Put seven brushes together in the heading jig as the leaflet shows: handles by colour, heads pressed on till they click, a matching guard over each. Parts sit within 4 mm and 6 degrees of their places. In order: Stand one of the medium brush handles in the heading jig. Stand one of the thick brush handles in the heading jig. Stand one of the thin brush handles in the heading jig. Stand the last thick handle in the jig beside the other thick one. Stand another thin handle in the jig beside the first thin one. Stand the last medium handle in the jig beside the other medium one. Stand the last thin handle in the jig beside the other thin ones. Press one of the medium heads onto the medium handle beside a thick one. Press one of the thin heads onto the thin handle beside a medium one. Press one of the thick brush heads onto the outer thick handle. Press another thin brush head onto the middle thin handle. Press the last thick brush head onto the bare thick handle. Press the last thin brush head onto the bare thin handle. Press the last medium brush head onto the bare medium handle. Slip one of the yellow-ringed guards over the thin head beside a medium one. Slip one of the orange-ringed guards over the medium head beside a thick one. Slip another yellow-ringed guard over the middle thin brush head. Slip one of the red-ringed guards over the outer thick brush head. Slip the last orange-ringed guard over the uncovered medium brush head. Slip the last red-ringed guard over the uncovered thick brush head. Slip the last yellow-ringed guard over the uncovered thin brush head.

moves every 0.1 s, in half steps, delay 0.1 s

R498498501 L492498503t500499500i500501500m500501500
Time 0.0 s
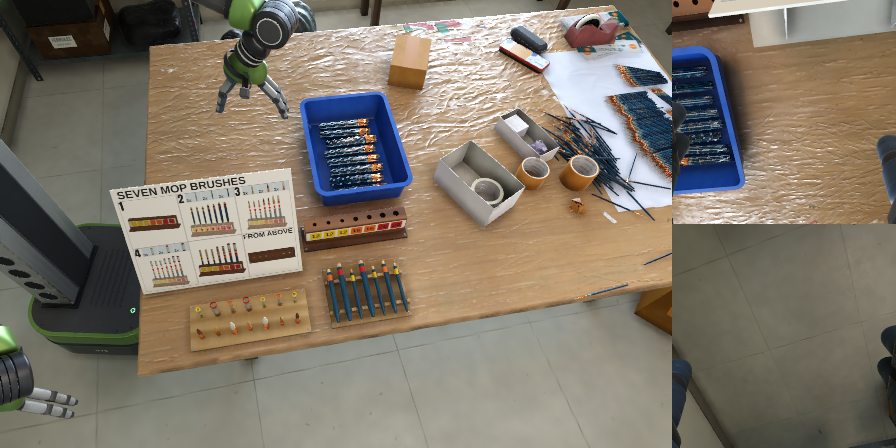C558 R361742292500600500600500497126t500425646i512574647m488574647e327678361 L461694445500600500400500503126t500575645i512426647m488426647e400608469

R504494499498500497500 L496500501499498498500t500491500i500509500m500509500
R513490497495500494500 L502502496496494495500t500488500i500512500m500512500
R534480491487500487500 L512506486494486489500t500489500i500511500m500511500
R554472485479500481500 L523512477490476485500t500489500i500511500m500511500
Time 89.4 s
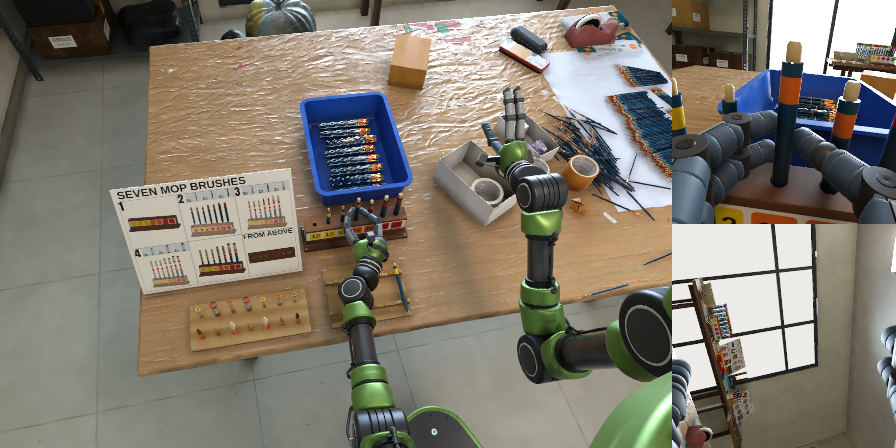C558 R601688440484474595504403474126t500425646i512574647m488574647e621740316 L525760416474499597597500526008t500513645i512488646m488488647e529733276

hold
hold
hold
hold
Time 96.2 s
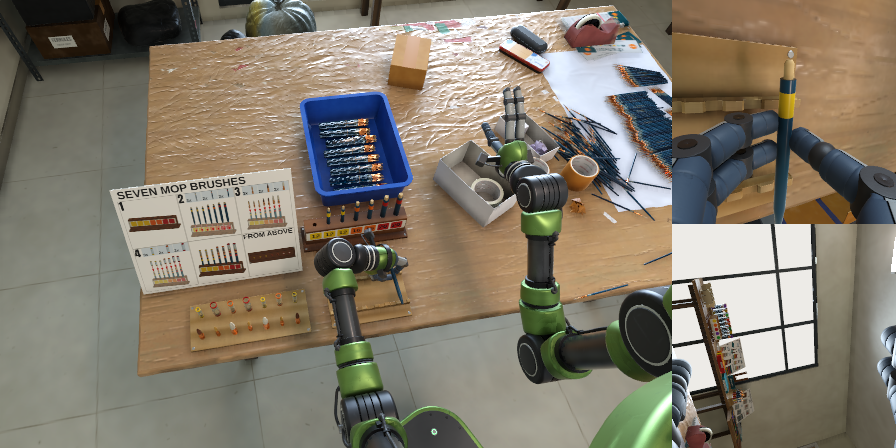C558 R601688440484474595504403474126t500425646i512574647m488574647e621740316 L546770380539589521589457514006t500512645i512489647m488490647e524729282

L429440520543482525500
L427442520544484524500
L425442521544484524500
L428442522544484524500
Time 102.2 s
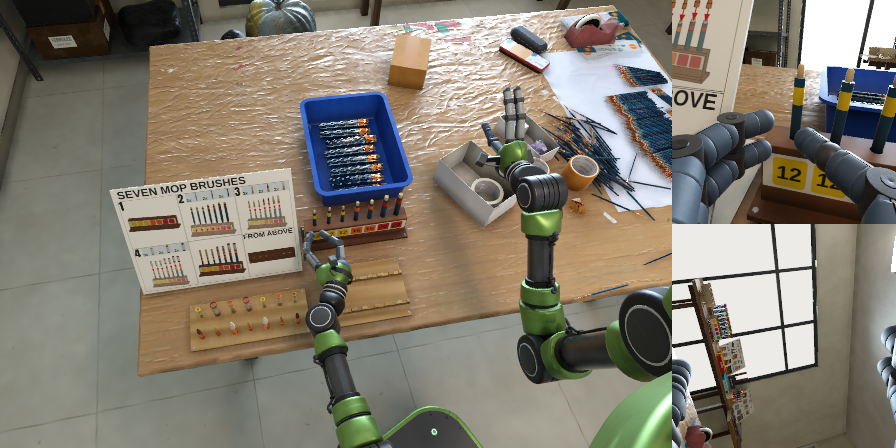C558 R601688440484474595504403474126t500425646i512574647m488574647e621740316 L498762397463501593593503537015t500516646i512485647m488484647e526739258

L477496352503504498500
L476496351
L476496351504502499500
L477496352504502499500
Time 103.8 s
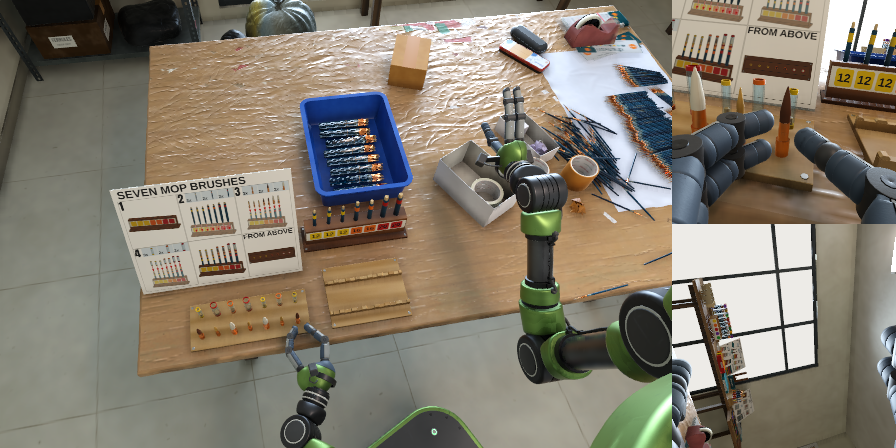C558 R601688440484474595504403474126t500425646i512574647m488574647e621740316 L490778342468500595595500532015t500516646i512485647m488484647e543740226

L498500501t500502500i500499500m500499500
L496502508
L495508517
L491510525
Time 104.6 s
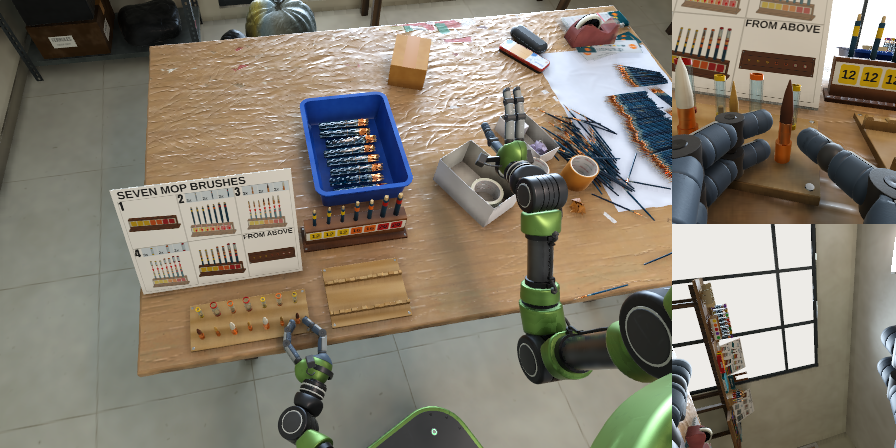C558 R601688440484474595504403474126t500425646i512574647m488574647e621740316 L488780347468500595595500532018t500518646i512484647m488484647e539741229

L497504510
hold
L500500500
hold
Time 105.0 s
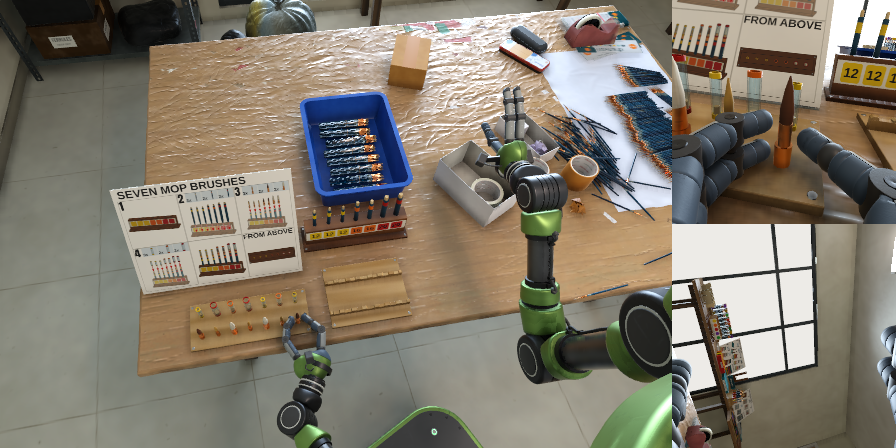C558 R601688440484474595504403474126t500425646i512574647m488574647e621740316 L487781349468500595595500532018t500518646i512484647m488484647e537741232

hold
Lt500495500i500505500m500505500
hold
Lt500495500i500505500m500505500
Lt500495500i500505500m500505500
Lt500499500i500505500m500501500
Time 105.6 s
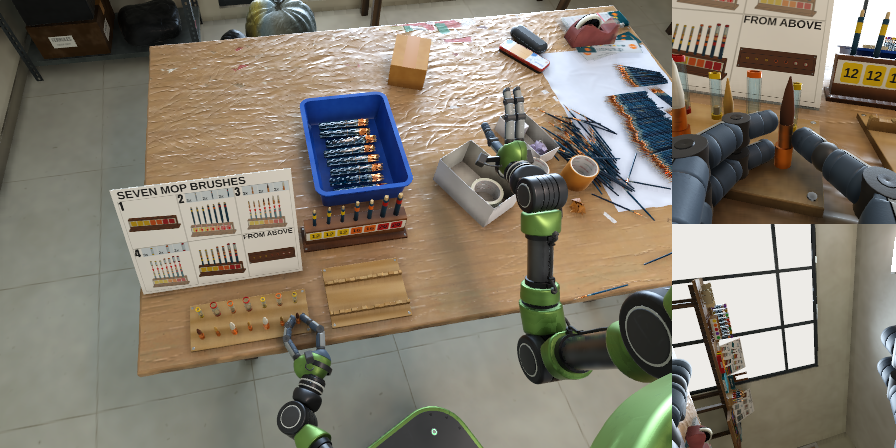C558 R601688440484474595504403474126t500425646i512574647m488574647e621740316 L487781349468500595595500532010t500514646i512488647m488487647e537741232

Lt500498499i500501499m500502499
Lt500495498i500502499m500504498
Lt500492496i500504497m500507497
Lt500490496i500507497m500508497
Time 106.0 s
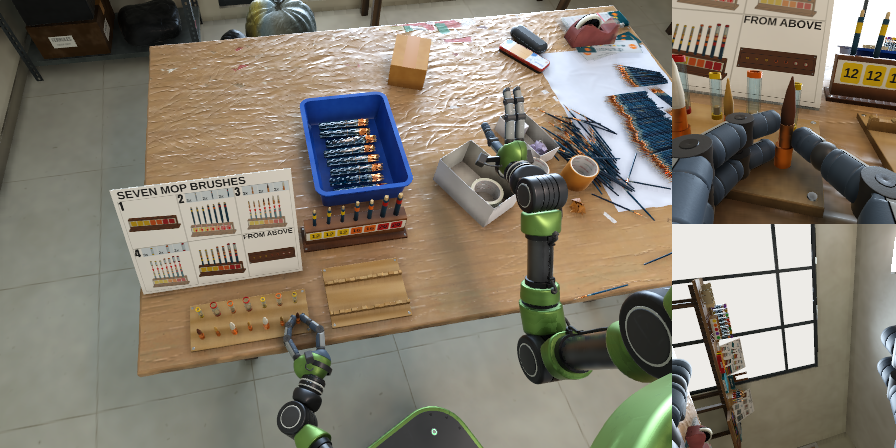C558 R601688440484474595504403474126t500425646i512574647m488574647e621740316 L487781349468500595595500532008t500513646i512489647m488488647e537741232

hold
L500496497t500492497m500508497
L500490497
L500474497
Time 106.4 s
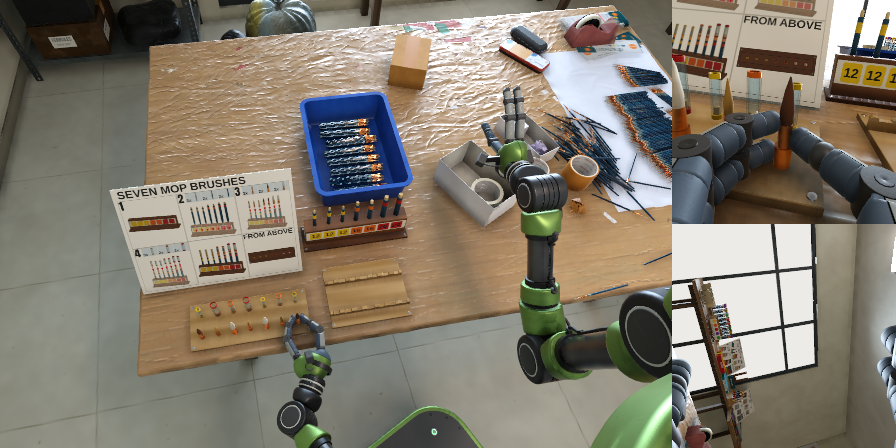C558 R601688440484474595504403474126t500425646i512574647m488574647e621740316 L487781349468500595595500532006t500512645i512490646m488488647e537741232

L499452498
L501428502
L505410503
L516402518500502500500
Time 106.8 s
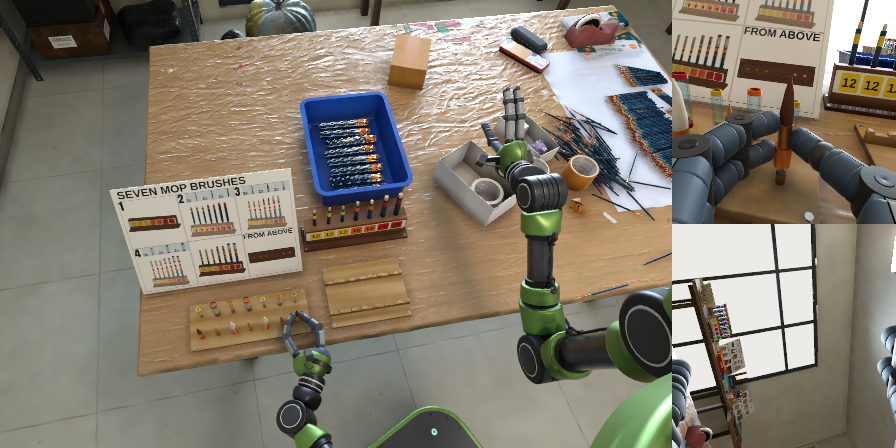C558 R601688440484474595504403474126t500425646i512574647m488574647e621740316 L487775349468500595595500532006t500512645i512490646m488488647e539741230

L533408535
L553420560
L570436582500502500500
L581446596501504502500
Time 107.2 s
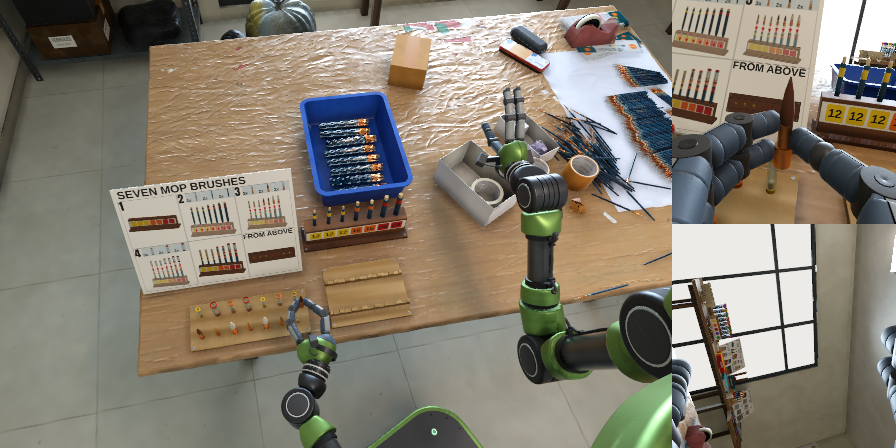C558 R601688440484474595504403474126t500425646i512574647m488574647e621740316 L491761354468501595595500532006t500512645i512490646m488488647e540740227

L588452604
L591456604503506500500
L592456606
L592456606500506500500
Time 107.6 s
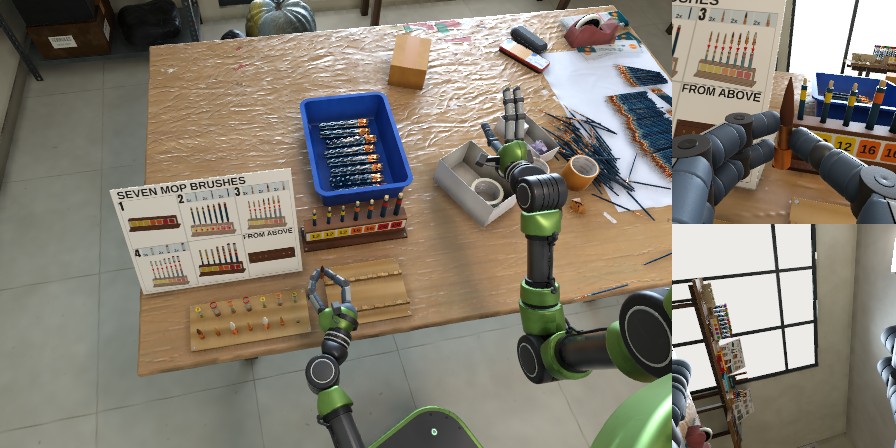C558 R601688440484474595504403474126t500425646i512574647m488574647e621740316 L504753370469500595595500531006t500512645i512490646m488488647e535741232

L592456606
L592456606500504500500
L592456606500504500500
L586460605500506500500
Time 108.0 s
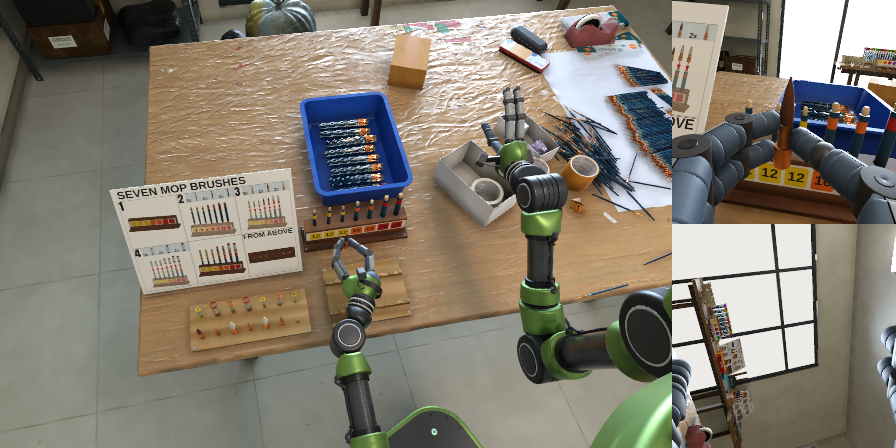C558 R601688440484474595504403474126t500425646i512574647m488574647e621740316 L518746388471500596596500529006t500512645i512490646m488488647e531741244

L578466604
L561476600
L543486593
L527496578
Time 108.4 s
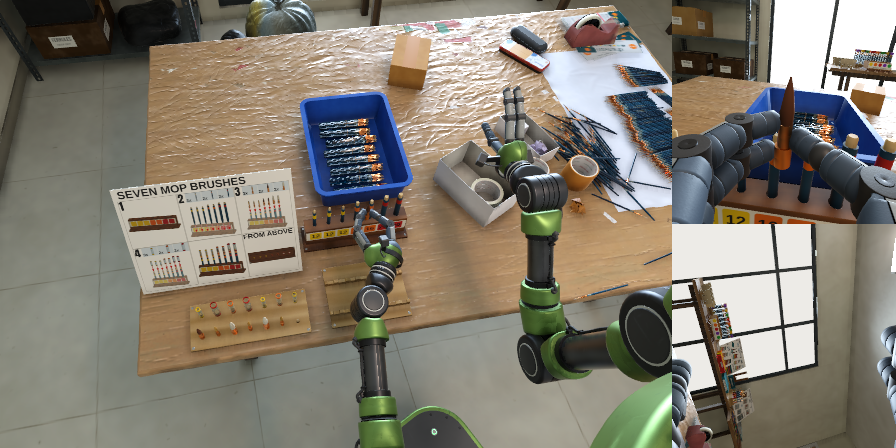C558 R601688440484474595504403474126t500425646i512574647m488574647e621740316 L531741405474500596596500527006t500512645i512490646m488488647e532738260

L513500558
L507502538
hold
hold
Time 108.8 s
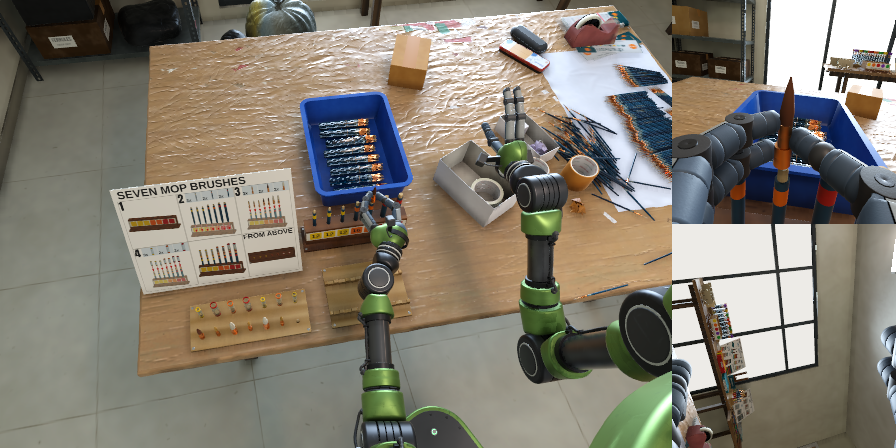C558 R601688440484474595504403474126t500425646i512574647m488574647e621740316 L534741417474500597597500526006t500512645i512490646m488488647e532735271

hold
Lm500509496
hold
hold
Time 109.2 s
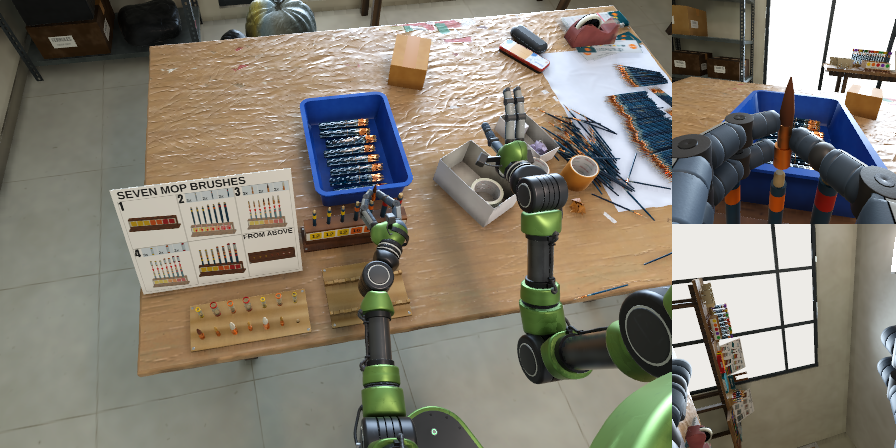C558 R601688440484474595504403474126t500425646i512574647m488574647e621740316 L535741418474500597597500526006t500512645i512490646m488488647e533734273

L499500498
L499502498
L497506500499500498500
L497510500
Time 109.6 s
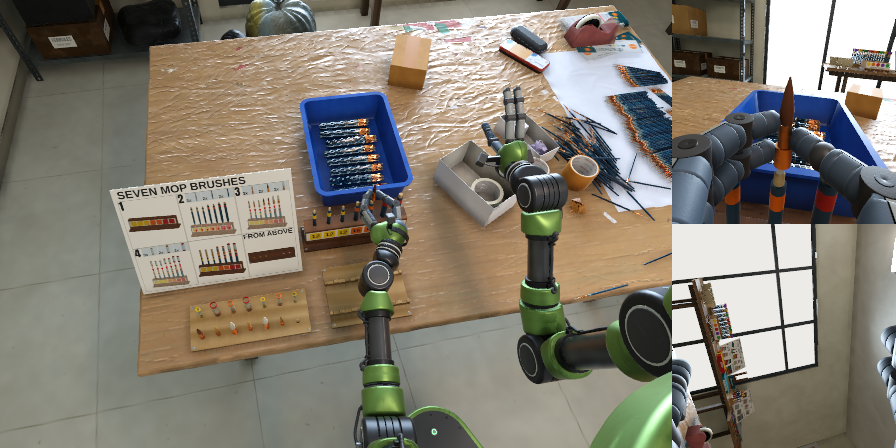C558 R601688440484474595504403474126t500425646i512574647m488574647e621740316 L534741418474500597597500526006t500512645i512490646m488488647e532734273

L497512500
L499512498
L499508498
hold
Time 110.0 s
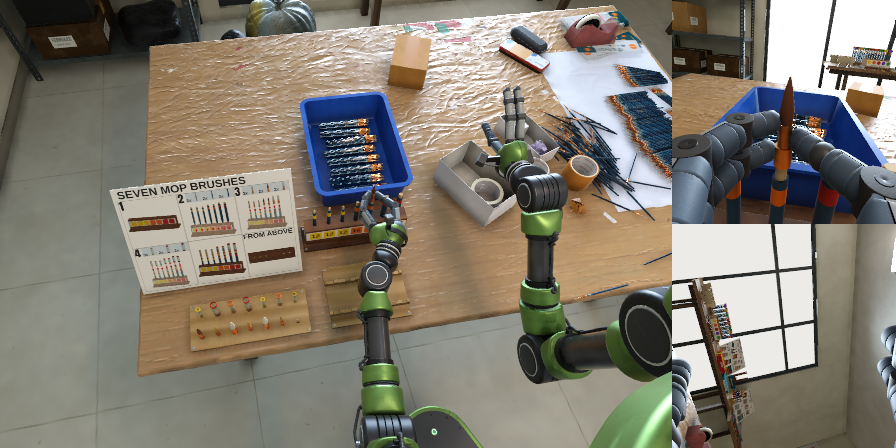C558 R601688440484474595504403474126t500425646i512574647m488574647e621740316 L534743418474501597597500526006t500512645i512490646m488488647e532734273

L500502497
hold
L500500497
hold
hold
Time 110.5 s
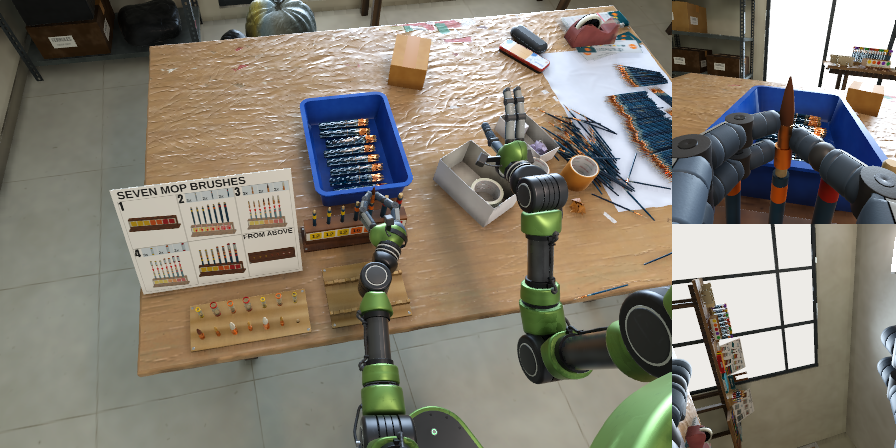C558 R601688440484474595504403474126t500425646i512574647m488574647e621740316 L534744418474501597597500526006t500512645i512490646m488488647e532734273

L499500498t500488495i500510496m500512495
L500504497t500483492i500514494m500516493
L500508497
L499514496t500483492i500514494
L498518497m500517493
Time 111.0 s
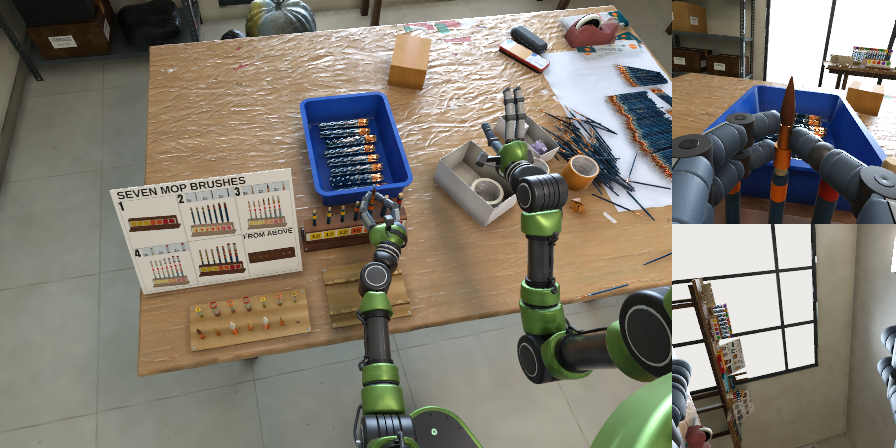C558 R601688440484474595504403474126t500425646i512574647m488574647e621740316 L534744418474501597597500526005t500511645i512490646m488489646e532734274

L498520497
L499520498
L500520497
hold
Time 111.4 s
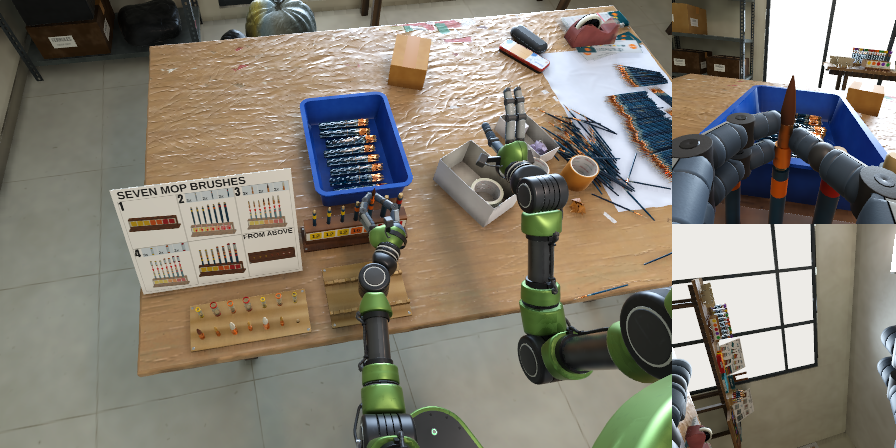C558 R601688440484474595504403474126t500425646i512574647m488574647e621740316 L534746418474500597597500526005t500511645i512491646m488489647e532733274

hold
L499512496
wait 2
L499510496t500491496i500507497m500509496
L499508496t500499500i500501500m500501500
L499504496t500502500i500499500m500499500
L499502496t500503500i500497500m500497500
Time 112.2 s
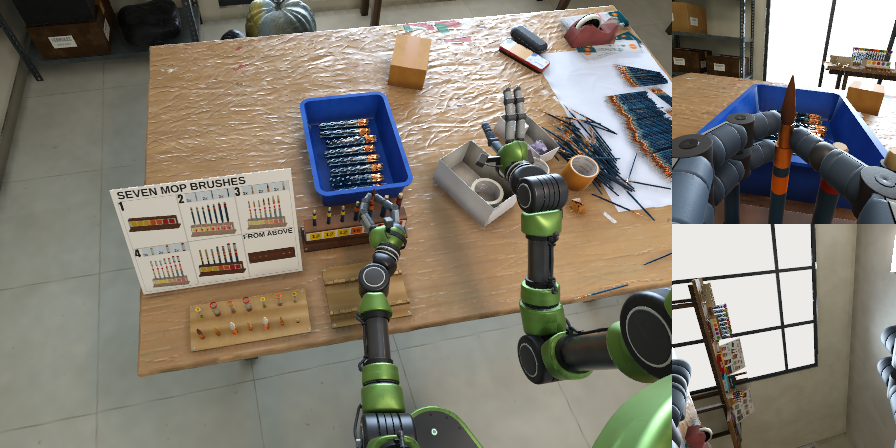C558 R601688440484474595504403474126t500425646i512574647m488574647e621740316 L534746418474500597597500526006t500512645i512490646m488488647e532733274

L500494497t500503499i500497499m500497499
L501492494i500497499m500497499
L502492486i500498500m500498500
L501496476t500501500i500497500
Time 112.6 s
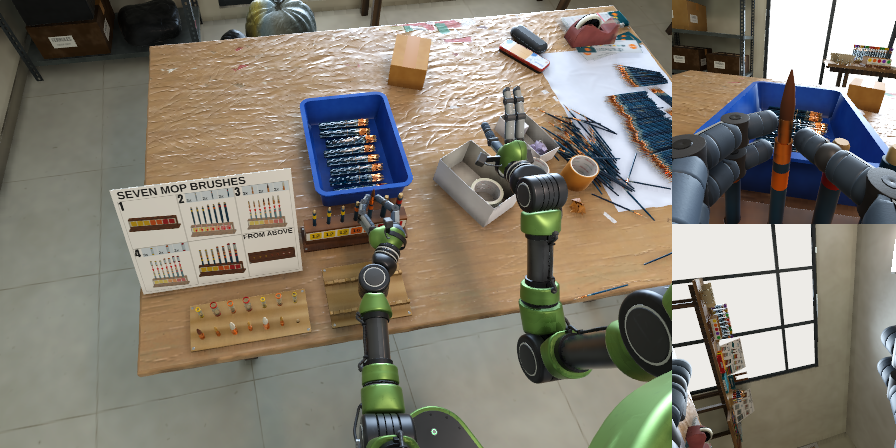C558 R601688440484474595504403474126t500425646i512574647m488574647e621740316 L534747418474501597597500526013t500516645i512487646m488485646e532734274

L499498457i500498501
L492502435t500501501
L473506414
L452512398i500499500
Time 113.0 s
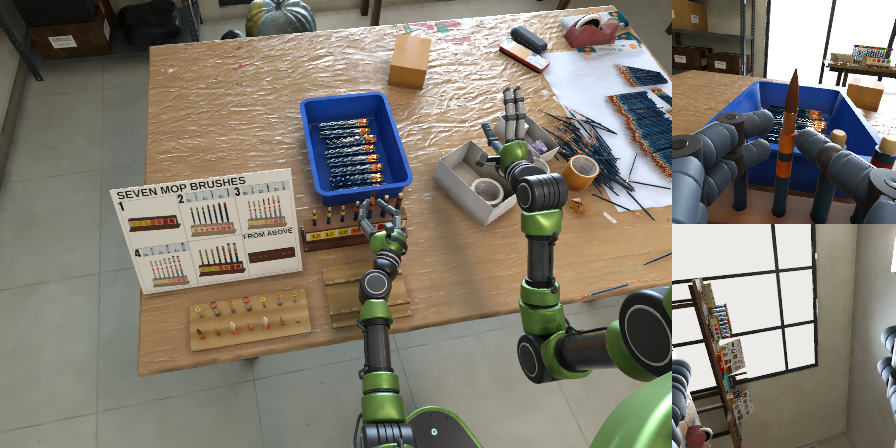C558 R601688440484474595504403474126t500425646i512574647m488574647e621740316 L534747413474501597597500526016t500517645i512484646m488484647e532736268

L430516389500498500500
L416518385
L411520384503496500500
L410522383503496500500
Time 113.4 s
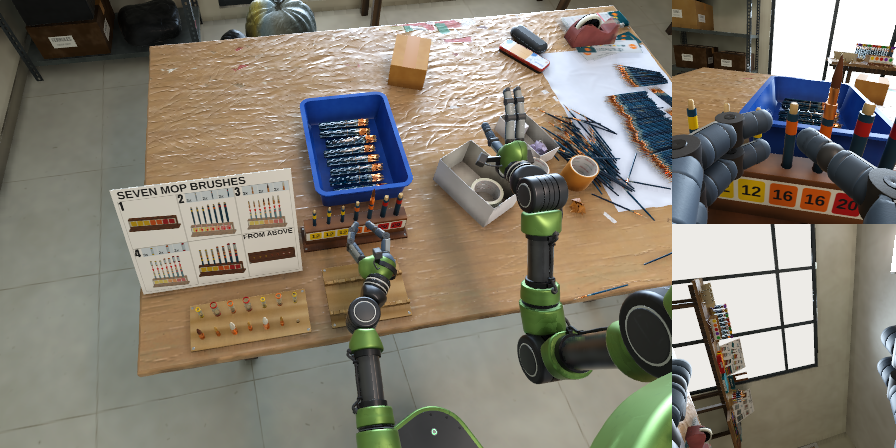C558 R601688440484474595504403474126t500425646i512574647m488574647e621740316 L525749397474502596596500526017t500518646i512483647m488484647e531740252

L410522383
L410522383501496502500
L408520384501494502500
L410522383
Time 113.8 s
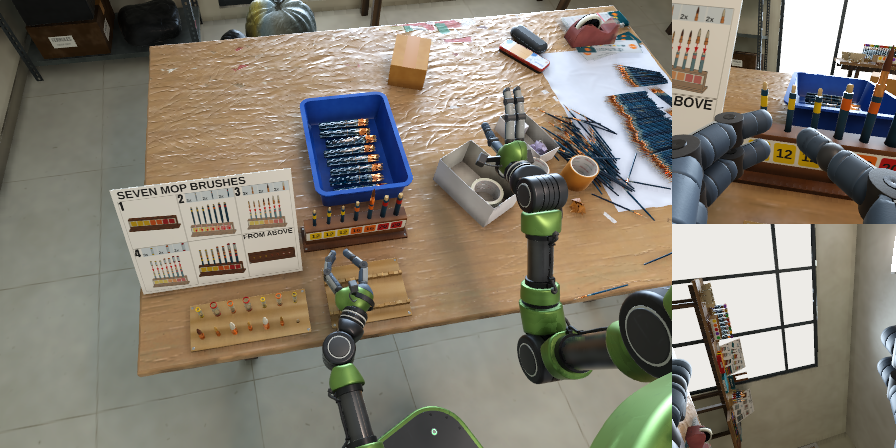C558 R601688440484474595504403474126t500425646i512574647m488574647e621740316 L511753378472501596596500528017t500518646i512483647m488484647e533741237

L408522384
L410524383502496499500
L408522384502496499500
L410526387502494499500
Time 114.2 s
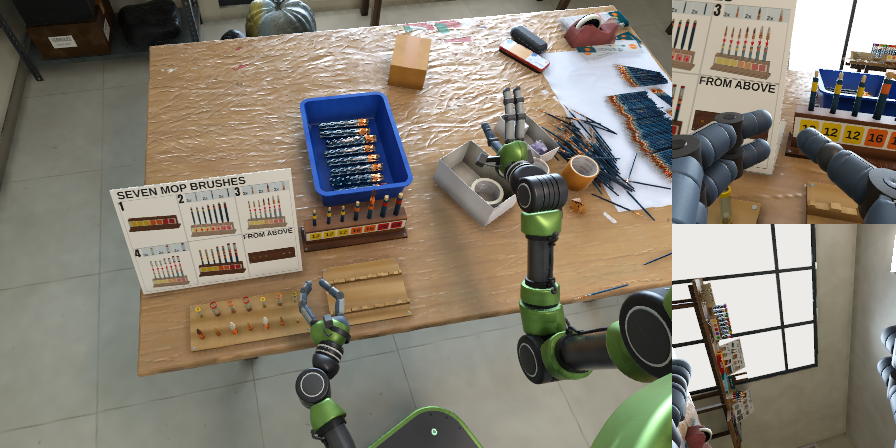C558 R601688440484474595504403474126t500425646i512574647m488574647e621740316 L496756360471501596596500529017t500518646i512483647m488484647e538740227

L419536401
L434552420
L453574450
L470588478
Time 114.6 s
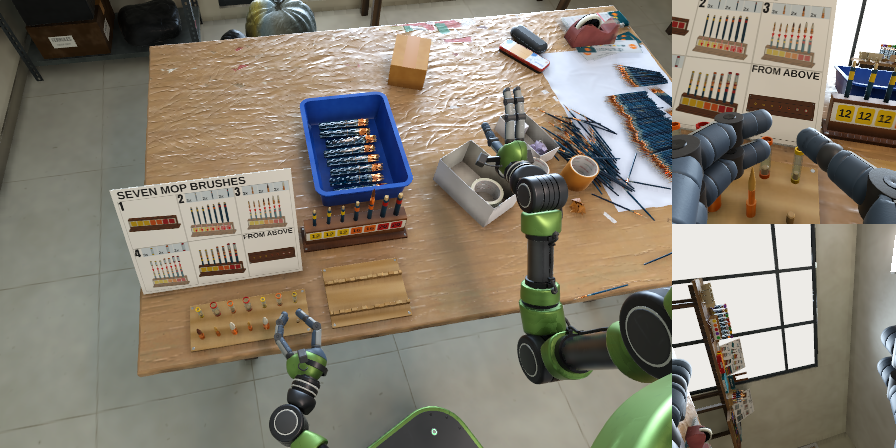C558 R601688440484474595504403474126t500425646i512574647m488574647e621740316 L483762343469500595595500531017t500518646i512483647m488484647e544740226

L482588504
L489578519
L489556532
L487538536
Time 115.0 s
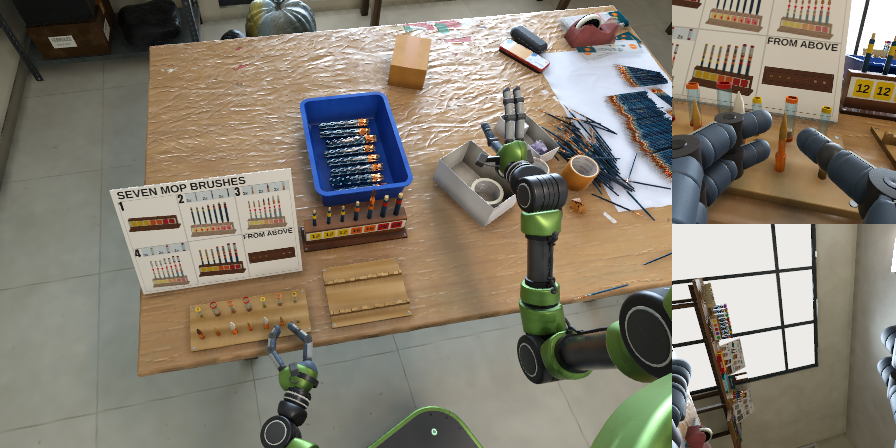C558 R601688440484474595504403474126t500425646i512574647m488574647e621740316 L479775341468500595595500532017t500518646i512483647m488484647e540741231

L489522532
L491512525
L496506514
hold
